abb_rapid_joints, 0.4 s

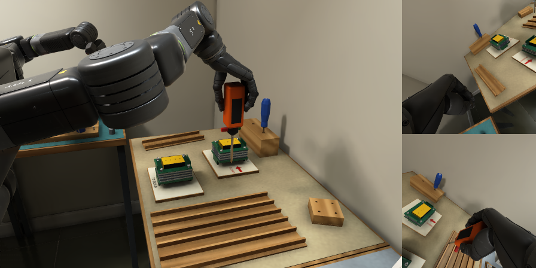R joints 110 22 -90 81 72 -80 61, 599 -61 272, -1 -1 -100, 100 0 -1, 36, tips 15 21 124, 22 72 125, 4 72 125, -12 71 122, -28 68 109. L joints 101 99 -81 133 78 -71 37, 359 380 202, 0 -1 -100, -100 0 0, 0, tips 14 -41 125, 21 -51 126, 4 -52 125, -13 -51 122, -27 -53 109. Torso joints 258. Base. Camera 309 -730 529, 27 87 -42, 96 -30 0
T_ROB_R: MoveAbsJ [109.9,21.8,-89.6,81.1,71.7,-80.3,60.9], vmax, fine, tool0;
T_ROB_R: g_MoveTo 35.7;
T_ROB_R: Set_thumb [15.4,21.1,124.3];
T_ROB_R: Set_index [21.6,71.7,125.4];
T_ROB_R: Set_middle [4.2,71.8,125.4];
T_ROB_R: Set_ring [-12.4,71.4,122.1];
T_ROB_R: Set_little [-27.7,67.9,109.3];
T_ROB_L: MoveAbsJ [100.6,98.7,-81.3,133.3,78.2,-71.0,36.9], vmax, fine, tool0;
T_ROB_L: g_MoveTo 0.0;
T_ROB_L: Set_thumb [14.1,-40.7,125.1];
T_ROB_L: Set_index [20.9,-50.9,125.8];
T_ROB_L: Set_middle [4.2,-51.6,125.4];
T_ROB_L: Set_ring [-12.6,-50.7,121.8];
T_ROB_L: Set_little [-27.3,-52.5,109.1];
Set_torso [258.0];
Set_base [0.0,0.0,0.0];

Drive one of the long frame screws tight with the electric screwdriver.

T_ROB_R: MoveAbsJ [110.2,18.9,-89.2,84.1,71.0,-82.6,66.3], vmax, fine, tool0;
T_ROB_R: g_MoveTo 21.1;
T_ROB_R: Set_thumb [17.0,59.1,110.3];
T_ROB_R: Set_index [20.5,49.0,118.5];
T_ROB_R: Set_middle [4.7,60.0,121.9];
T_ROB_R: Set_ring [-11.7,64.2,120.1];
T_ROB_R: Set_little [-27.6,67.8,109.3];
T_ROB_L: MoveAbsJ [100.6,98.8,-81.4,133.2,78.3,-70.9,36.8], vmax, fine, tool0;
T_ROB_L: Set_thumb [15.0,-43.7,124.4];
T_ROB_L: Set_index [20.7,-50.8,125.7];
T_ROB_L: Set_ring [-12.6,-50.1,121.7];
T_ROB_L: Set_little [-27.2,-52.4,109.1];
Set_base [0.0,0.1,0.0];
